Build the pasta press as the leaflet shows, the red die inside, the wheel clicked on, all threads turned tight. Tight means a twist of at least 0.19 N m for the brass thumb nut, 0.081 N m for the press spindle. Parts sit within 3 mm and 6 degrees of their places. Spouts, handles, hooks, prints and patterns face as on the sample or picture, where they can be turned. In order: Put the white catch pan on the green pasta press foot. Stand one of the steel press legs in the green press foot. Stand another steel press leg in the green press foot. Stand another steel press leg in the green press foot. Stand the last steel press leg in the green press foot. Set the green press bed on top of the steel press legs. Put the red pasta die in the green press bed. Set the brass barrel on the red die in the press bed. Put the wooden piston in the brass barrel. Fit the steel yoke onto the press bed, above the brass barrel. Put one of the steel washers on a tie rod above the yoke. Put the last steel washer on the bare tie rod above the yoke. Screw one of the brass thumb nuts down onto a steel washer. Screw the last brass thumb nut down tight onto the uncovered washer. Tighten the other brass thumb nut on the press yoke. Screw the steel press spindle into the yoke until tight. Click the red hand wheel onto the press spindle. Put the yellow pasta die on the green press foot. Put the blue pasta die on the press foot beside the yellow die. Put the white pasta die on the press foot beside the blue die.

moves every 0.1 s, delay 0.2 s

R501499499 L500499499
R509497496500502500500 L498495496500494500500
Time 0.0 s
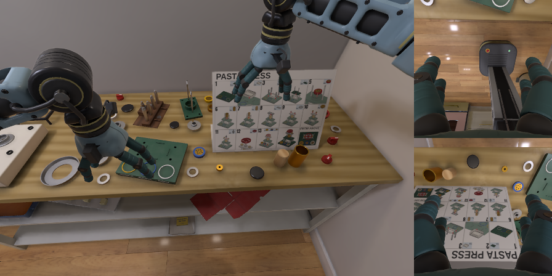C548 R538571355500600500400500495111t519434631i519566631m481566631r481434631e587528296 L453589308500600500600500505112t519566631i519434631m481434631r481566631e387544271 E496548

R522492493500505500500 L494488492500486500500
R536488489500511500500 L492483488500475500500
R547484486500516500500 L493482488500465500500
R552482485500520500500 L494483489500459500500
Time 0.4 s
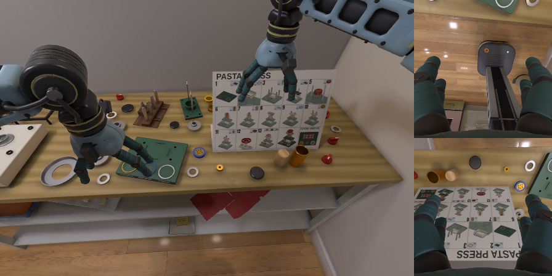C548 R544569353500600500400500500111t519434631i519566631m481566631r481434631e591528293 L451586306500600500598500519112t519566631i519434631m481434631r481566631e385543269 E496548

R554482485500522500500 L494485490500457500500
R554482486500522500500 L493485491500457500500
R554482486499522500500 L492486491500457500500e497492491
R553481485499521499500 L492485490500456501500
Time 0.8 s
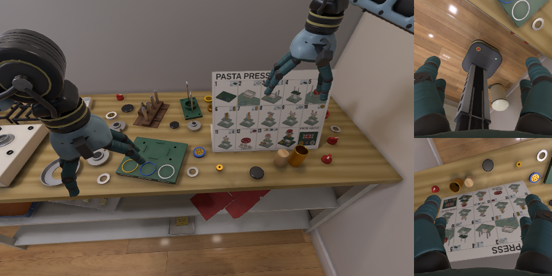C548 R562563349499600501403499525111t519434631i519566631m481566631r481434631e602528286 L449580303501600501577499564112t519566631i519434631m481434631r481566631e383542266 E496548

R554481485499520499500 L493485490499456500500
R543486487500515499500 L493485490499456500500
R525491492500509500500 L493486491500456500500
R509497497 L492486491500456500500
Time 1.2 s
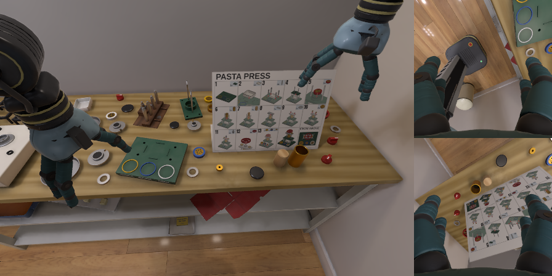C548 R580557344499600500412499547111t519434631i519566631m481566631r481434631e610529278 L446576300500600500534500594112t519566631i519434631m481434631r481566631e382540262 E496548

L492486491500457500500
L492486490500457500500
L493485490499457500500e498493491
R500499498 L493485490500456500500
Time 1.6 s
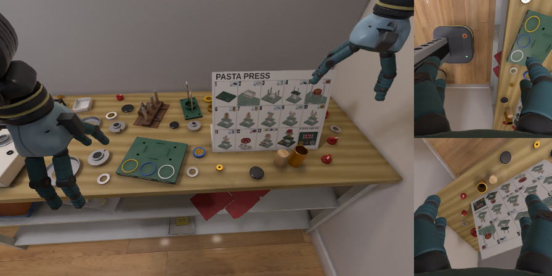C548 R582557343499600500413500549111t519434631i519566631m481566631r481434631e611529277 L444571297500600501483499598112t519566631i519434631m481434631r481566631e381538259 E496548

L493485490500456500500
L493486490500456500500
L493486490499456500500
L492484490499458500500
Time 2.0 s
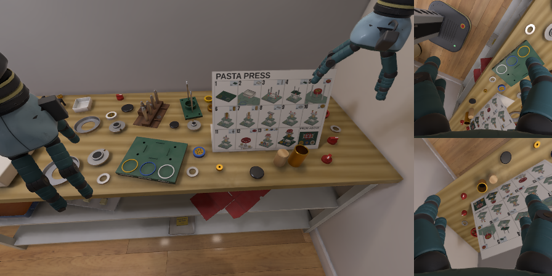C548 R582556343500600500413500549111t519434631i519566631m481566631r481434631e610529278 L441565294500600501435499576112t519566631i519434631m481434631r481566631e380536256 E496548

L491482489500461500500
L493484490500471500500
L495490493500483500500
hold
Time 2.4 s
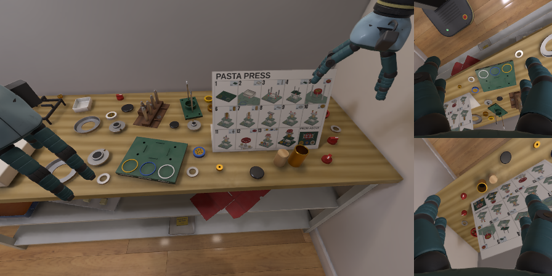C548 R582556343500600500413500549111t519434631i519566631m481566631r481434631e611529277 L438560291500600501408500539112t519566631i519434631m481434631r481566631e379535253 E496548

hold
L500500499
hold
hold
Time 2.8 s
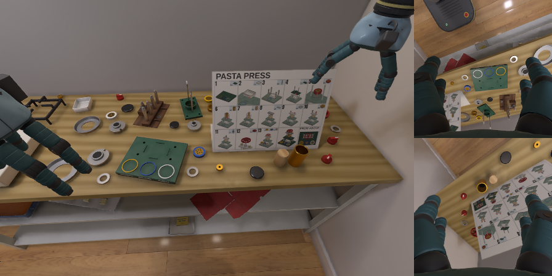C548 R582556343500600500413500549111t519434631i519566631m481566631r481434631e611529277 L438559290500600500406500533112t519566631i519434631m481434631r481566631e379535253 E496548

L500500498
R500499497 L500500497
hold
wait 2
R500499499
